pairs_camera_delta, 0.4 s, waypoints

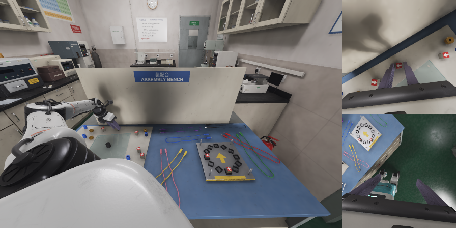R 310 76 -29, 0 85 53, 59 43 -68, 128. L -406 100 849, 14 61 78, 93 20 -32, 33. Base. Head 54 32. Camera 573, 0 -85 -53

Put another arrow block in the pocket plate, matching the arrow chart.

R: position x=+0 y=+0 z=+0 | L: position x=+0 y=+3 z=+1 rotation rx=+0.0 ry=+0.0 rz=+0.1 grip=-33 | base forward=+0 left=+0 turn_left=+0.0
